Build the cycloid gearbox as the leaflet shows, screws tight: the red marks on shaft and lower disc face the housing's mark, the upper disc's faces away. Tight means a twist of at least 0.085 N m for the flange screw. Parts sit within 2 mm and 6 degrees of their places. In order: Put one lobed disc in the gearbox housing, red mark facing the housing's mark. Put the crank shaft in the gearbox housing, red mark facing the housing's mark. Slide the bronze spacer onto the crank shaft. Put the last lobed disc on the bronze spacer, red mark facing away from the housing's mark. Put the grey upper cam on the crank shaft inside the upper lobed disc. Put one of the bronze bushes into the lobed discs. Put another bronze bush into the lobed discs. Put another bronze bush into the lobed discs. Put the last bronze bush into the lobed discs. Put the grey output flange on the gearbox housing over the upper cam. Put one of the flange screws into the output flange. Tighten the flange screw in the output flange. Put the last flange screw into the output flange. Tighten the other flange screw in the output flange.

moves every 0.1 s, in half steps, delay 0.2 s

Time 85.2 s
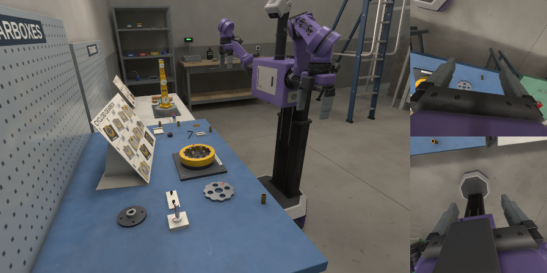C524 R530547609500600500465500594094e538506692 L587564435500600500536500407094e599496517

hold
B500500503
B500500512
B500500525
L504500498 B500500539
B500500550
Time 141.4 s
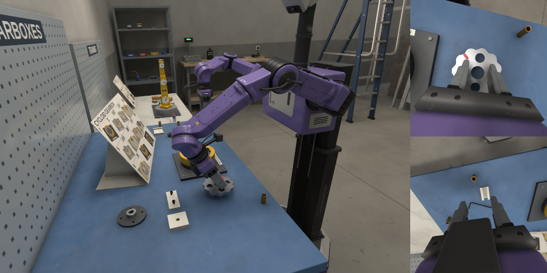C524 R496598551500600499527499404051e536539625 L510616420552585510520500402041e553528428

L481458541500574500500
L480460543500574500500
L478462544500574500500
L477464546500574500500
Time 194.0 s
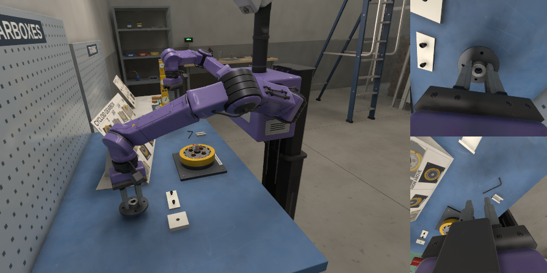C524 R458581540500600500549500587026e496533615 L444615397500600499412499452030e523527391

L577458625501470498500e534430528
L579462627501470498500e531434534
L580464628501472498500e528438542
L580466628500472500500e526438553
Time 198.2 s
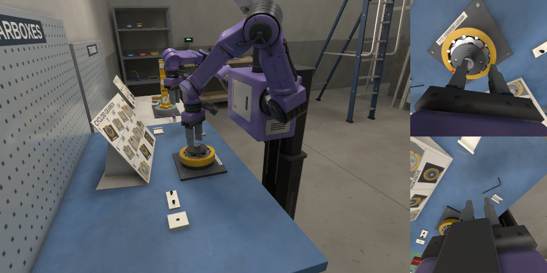C524 R459581541500600500549500587026e496533615 L485601456500600500439500420045e538499408

L462546356497550500500e512568408
L463546354497550500500e516570416
L464542357497548500500e518568426
L466536364497546500500
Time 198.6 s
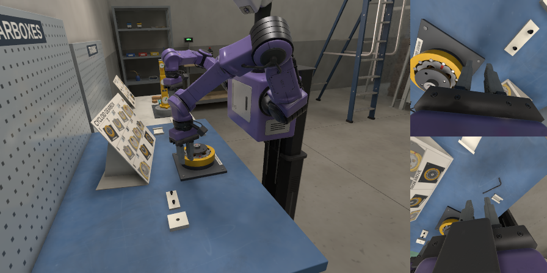C524 R458581540500600500549500587026e496533615 L478608430500600501418501443028e539511391

L470528383497540500500
L477518410499532502500
L485508440499520502500
hold
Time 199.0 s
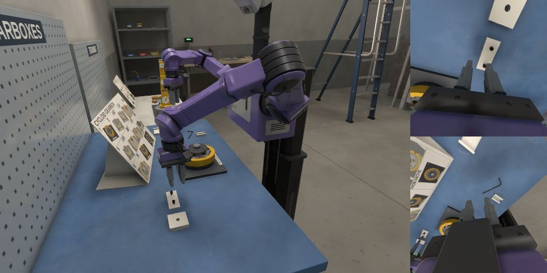C524 R458581540500600500549500587026e496533615 L472614407501600500406501466028e542521382

L499502489
hold
L500500500
hold
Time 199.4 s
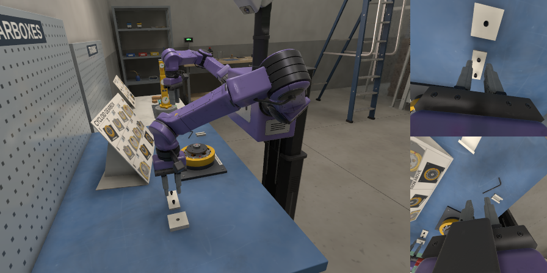C524 R458581540500600500549500587026e496533615 L471615402500600500404500472028e543522381

L498512499
L498534499
L500550497
L500550500
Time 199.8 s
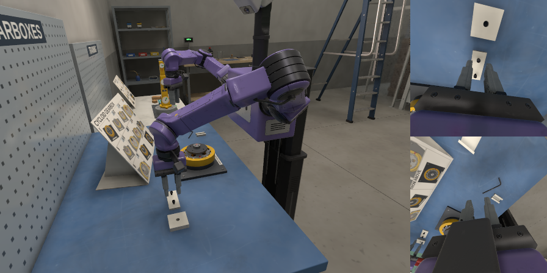C524 R459581540500600500549500587026e496533615 L471617402500600500404500472028e542523381

L500536500
hold
L500506500
hold
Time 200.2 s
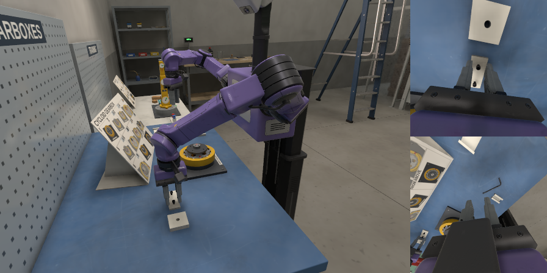C524 R458581540500600500549500587026e496533615 L470624402500600500404500472028e539525381

L500500500500500500472
hold
hold
hold
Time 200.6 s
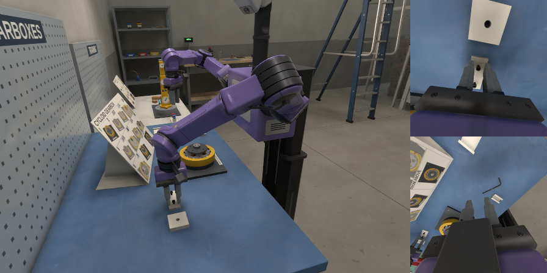C524 R458581540500600500549500587026e496533615 L471625402500600500404500472009e539525381

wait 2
L500474503e510496498
L499446504
L496412517
L494394529
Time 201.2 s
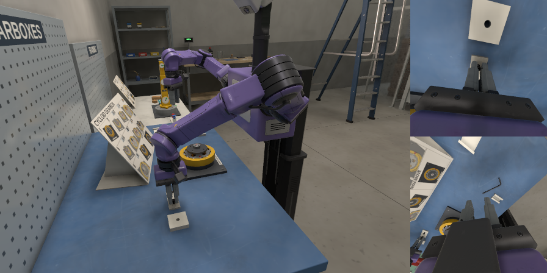C524 R458581540500600500549500587026e496533615 L470621402500600500404500472009e540524381

L492392538
L491404539e508462522
L489428535e502472520
L491450529e496482517
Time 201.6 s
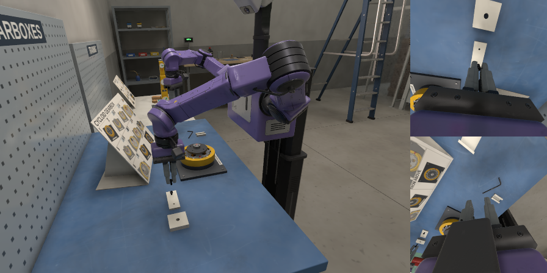C524 R459581540500600500549500587026e496533615 L469603408499600500404499472009e544516384

L495474519
hold
hold
hold
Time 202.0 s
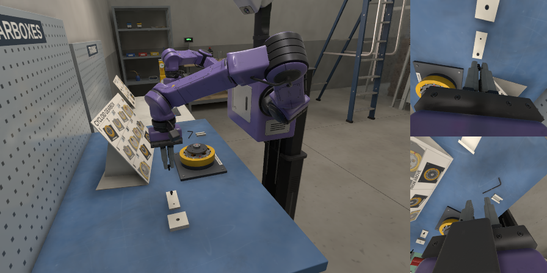C524 R458581540500600500549500587026e496533615 L468596412500600500404500472009e543514387

hold
B500500503
B500500513
B500500527
L501500496 B500500542
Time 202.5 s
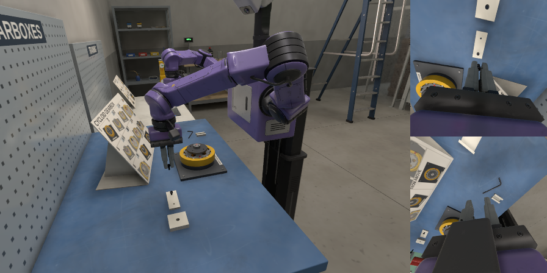C524 R458581539500600500548500588026e495533614 L469596411500600500404500471009e544514386

R501498496 B500500554
L504500495 B500500565
R501500496 B500500573
L503500500 B500500578
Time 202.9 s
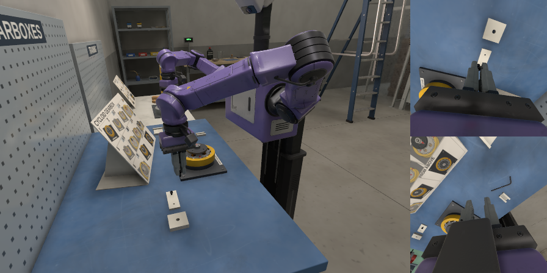C524 R454581523500600500535500594026e480533603 L483596397500600500409500458009e561514384

R501500498500498500500 B500500580
B500500580
B500500577
B500500570
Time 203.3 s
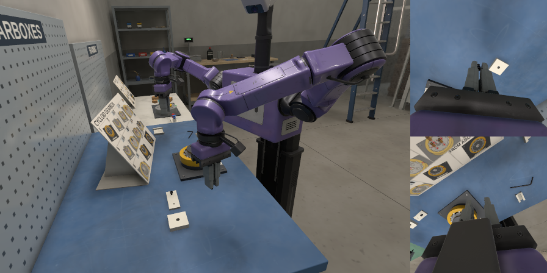C524 R453581497500600500512500599026e460533581 L509596381500600500421500439009e588514386

B500500561
B500500550
B500500537
R497500503 B500500523
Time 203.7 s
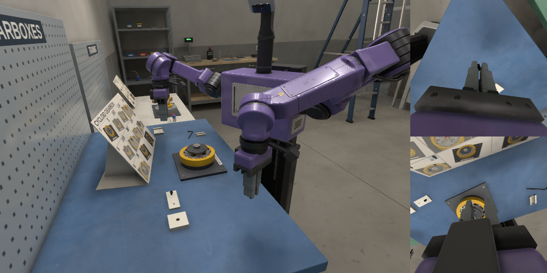C524 R456581477500600500495500600026e448533560 L532596373500600500433500426009e609514391

L496500502 B498500509
R499500504500502500500 B490500501
R499500504 B476500498
L502496504 B460500499
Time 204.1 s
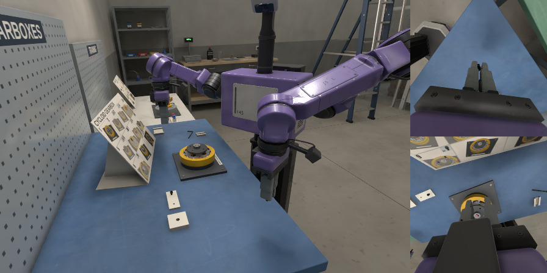C524 R457581473500600500491500600026e446533557 L537597372500600500436500423009e614514394

B448500500
B440500500
B438500500
B440500500
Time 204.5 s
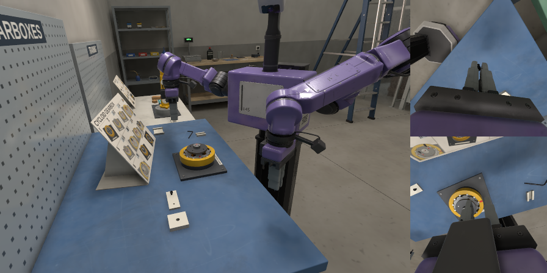C524 R470581489500600500491500600026e459533571 L549596387500600500436500423009e626514408

B447500501
B458500500
B473500500
B488500499
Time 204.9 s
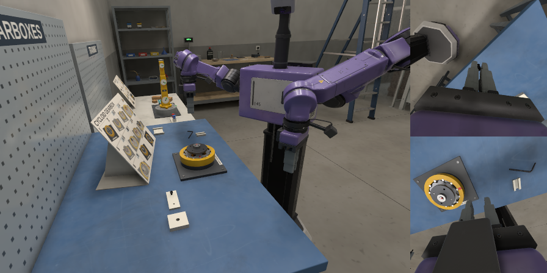C524 R484580506500600500491500600026e473533588 L564596404500600500436499423009e640514425

B498500492
B501500479
L496502499 B501500463
L498496506498502499500 B500500449
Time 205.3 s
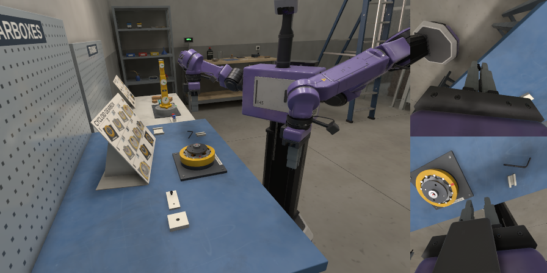C524 R485581509500600500494500600026e476533593 L562597406500600500434500425009e639514426

R502498510 B500500437
B500500429
B500500423
L498502499 B500500420
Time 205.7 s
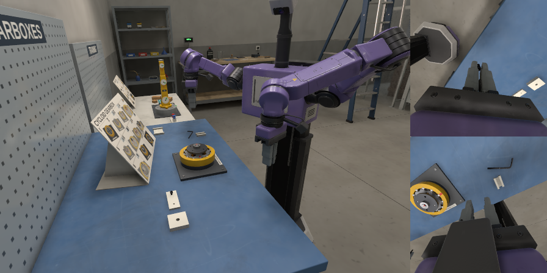C524 R482581529500600500510500600026e487534612 L541596414500600499422500437009e620514421

B500500420
B500500424
B500500430
B500500439
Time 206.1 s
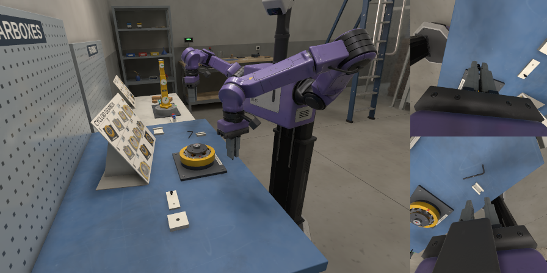C524 R483581554500600500532500595026e506534635 L515596429500600499410500456009e593514419

B500500450
B500500463
R500500497 L503500497 B500500478
hold
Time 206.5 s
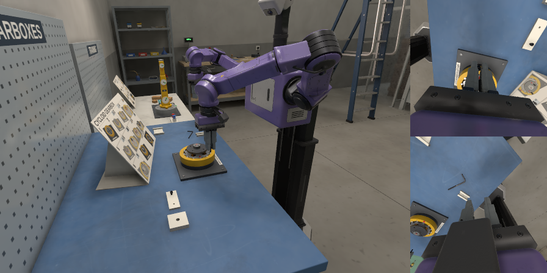C524 R486581571500600500545500589026e521534647 L500596443500600499405500470009e576514421

R500500494 L504500495
L503500497
hold
hold
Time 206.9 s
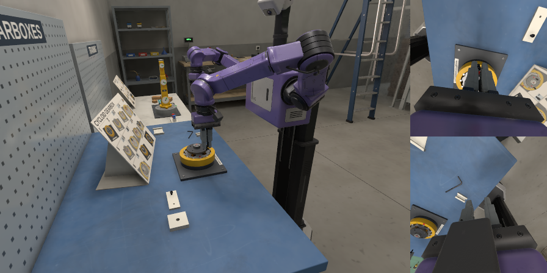C524 R487581572500600500547500588026e523533648 L499596444500600499404500471009e575514421

R500500503
hold
hold
hold
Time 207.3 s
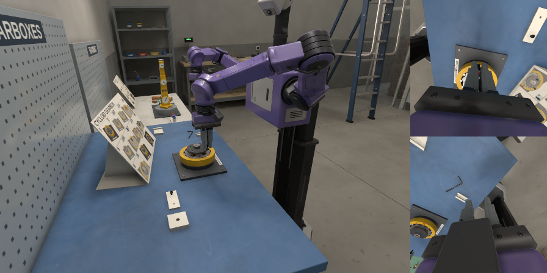C524 R487581572500600500547500588026e522533648 L499596444500600499404500471009e575514421

L484492526500482500500
L468486554500460500500
L445484587500436500500
L434490606500422500500
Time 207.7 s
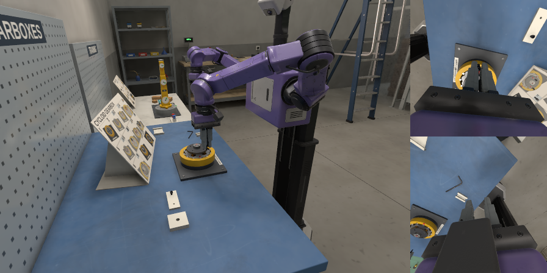C524 R487581572500600500547500588026e522533648 L497595447500600499408500462009e572512424

L431506609502420501500e419478596
L439522600502426501500e425494589
L455534575503440503500
L470536548502456501500
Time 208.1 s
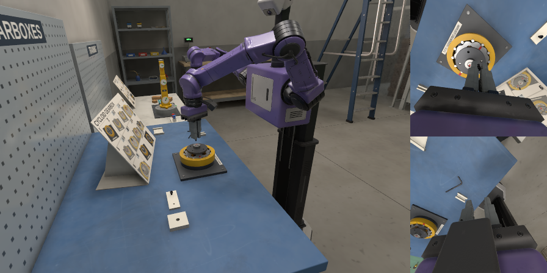C524 R487581572500600500547500588026e522533648 L485595465501600499435500424009e558507441

L485524524502474501500
hold
L500502503
hold
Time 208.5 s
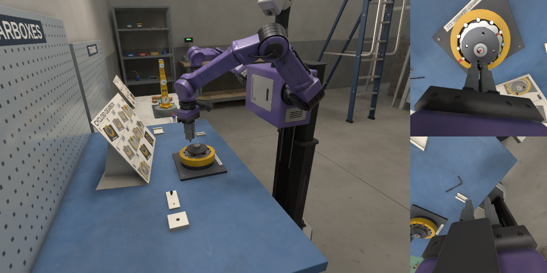C524 R487581572500600500547500588026e522533648 L481600472500600500452500413009e552508447

hold
L500512500
L500524500
L500530500499502502500
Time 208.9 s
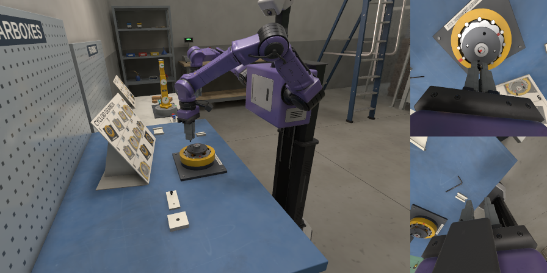C524 R487581572500600500547500588026e522533648 L481601472500600500452500413009e552508447

L498524499
L500516497
L501514498
L500516500
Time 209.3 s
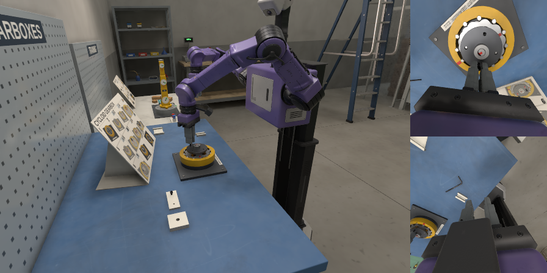C524 R487581572500600500547500588026e522533648 L481605472500600500451500413009e551509448

L500518500
L500514500
hold
hold
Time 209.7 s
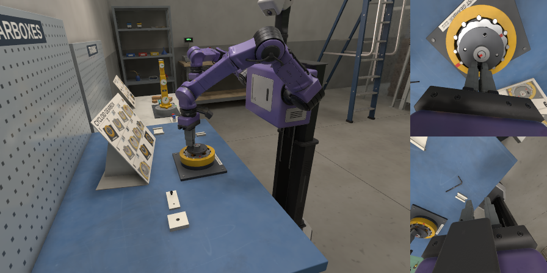C524 R487581572500600500547500588026e522533648 L481608472500600500451500413009e550510448

hold
L500502500500546500500
L500502500500594500500e498528456
L500502500500630500500
L500502500500638500500
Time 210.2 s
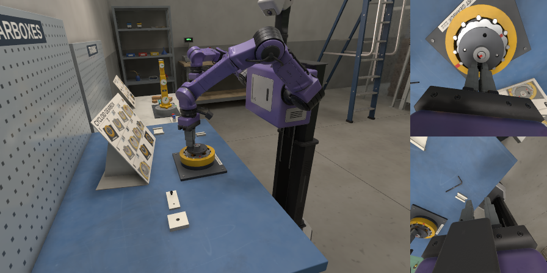C524 R487581572500600500547500588026e522533648 L481608472499600499440499420009e550512445

L500502500500640500500e497548448
L500502500498642499500
L501502498498642499500
L501502498500642500500
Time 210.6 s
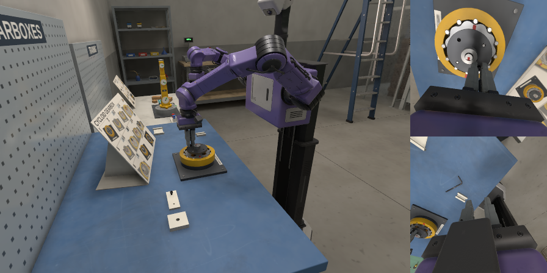C524 R487581572500600500547500588026e523533648 L481608472500600500400500491009e549519436

L500502497500640500500e499550460
L500502497500640500500
L500502497500640500500
L500502497500640500500e498546475
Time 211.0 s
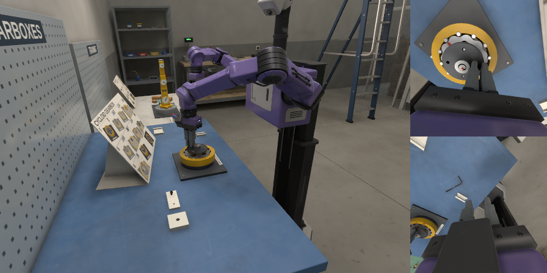C524 R487581572500600500547500588026e523533648 L481608472500600500428500570009e549527429

L500502497500640500500
L498502499500642500500
L498502499500642500500e497548482
L498502499500632500500
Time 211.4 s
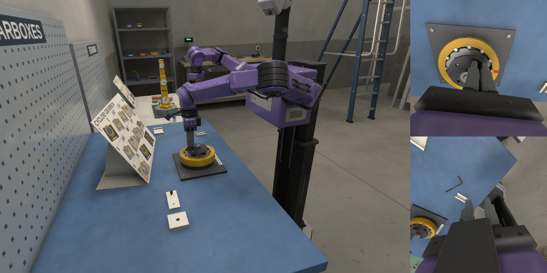C524 R487581572500600500547500588026e522533648 L481608472500600500505500600009e549535425

L498502499500592500500
L500502500500546500500
hold
hold
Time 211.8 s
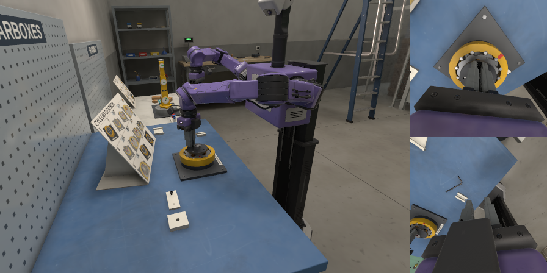C524 R487581572500600500547500588026e522533648 L481608472500600500569500572009e549540423

L500502500500500500500
L500502500500500500510
L500502500500500500509
hold
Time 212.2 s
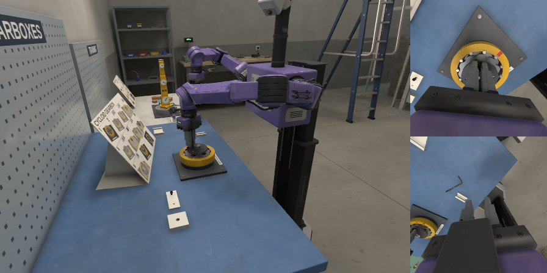C524 R487581572500600500547500588026e522533648 L481608472500600500571500570019e549540423

hold
L500498500
L500490500
L500484500500492500500
L499482502500454500500
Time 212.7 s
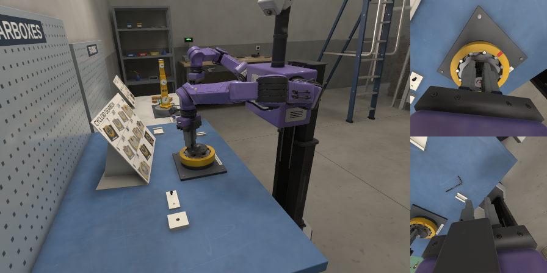C524 R487581572500600500547500588026e522533648 L481608472500600500571500570018e549540423

L499486502500408500500e501470511
L497492500500376500500e500464516
L499496502500366500500e501462517
L500498500500364500500
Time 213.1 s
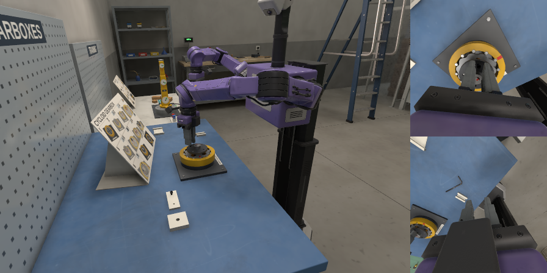C524 R487581572500600500547500588026e522533648 L481605472500600500534500594018e549536425

L500498500500364500500
L500500500500364500500e503456524
L500500500500364500500
L500500500500364500500
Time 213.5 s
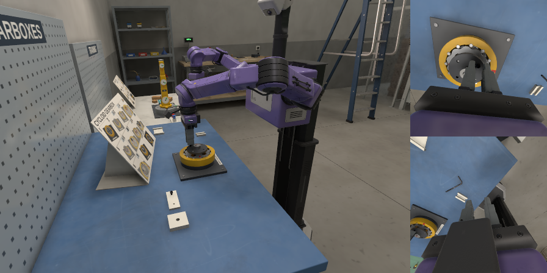C524 R487581572500600500547500588026e522533648 L481605472500600500453500588018e549528429

L500500500500364500500e503458531
L500498500500364500500
L500500500500364500500
L500500500500364500500
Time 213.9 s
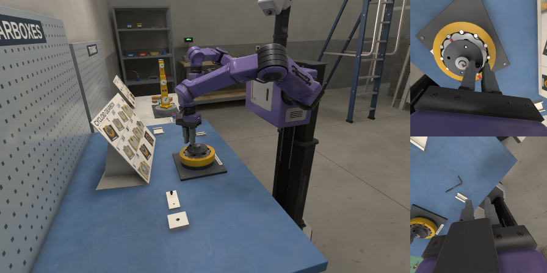C524 R487581572500600500547500588026e522533648 L481605472500600500403500524018e550520434

L500500500500364500500e504460545
L500498500500364500500
L502498501500364500500
L501500498500364500500
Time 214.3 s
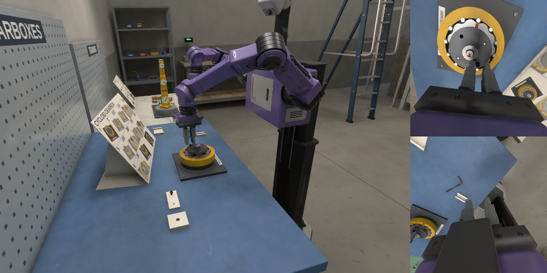C524 R487581572500600500547500588026e522533648 L481605472500600500417500444018e550513443

L500500500502364501500e502468557
L500500500502364501500
L500498500500364500500
L500500500500364500500
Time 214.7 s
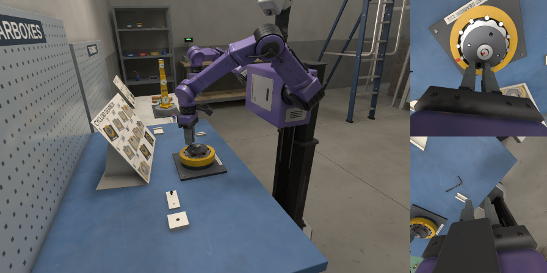C524 R487581572500600500547500588026e522533648 L481605472499600500486500401018e550507453

L500500500500364500500e500484562
L500500500502364501500
L501500498500364500500
L501500498500364500500
